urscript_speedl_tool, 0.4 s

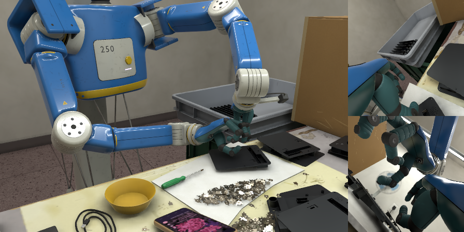R 187 349 746, 64 38 -67, 35 -92 -19, 5, tips 18 32 107, 18 62 108, 6 43 74. L 209 359 860, 8 99 7, 12 6 -99, 34, tips 15 -10 115, 15 -84 116, 6 -34 76. Base. Camera 1155, 0 33 94, 100 0 0

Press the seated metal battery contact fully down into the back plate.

speedl(in_tool([-0.003, -0.005, 0.021, 0.09, 0.04, 0.03]), a=5) # right
rq_move(241) # right
set_thumb([0.000, 0.000, 0.000]) # right
set_index([0.000, 0.000, 0.000]) # right
set_middle([0.000, 0.000, 0.000]) # right
speedl(in_tool([0.009, 0.010, 0.019, 0.00, 0.00, 0.00]), a=5) # left
rq_move(163) # left
set_thumb([0.000, 0.000, 0.000]) # left
set_index([0.000, 0.000, 0.000]) # left
set_middle([0.000, 0.000, 0.000]) # left
set_base([0.000, 0.000, 0.000])
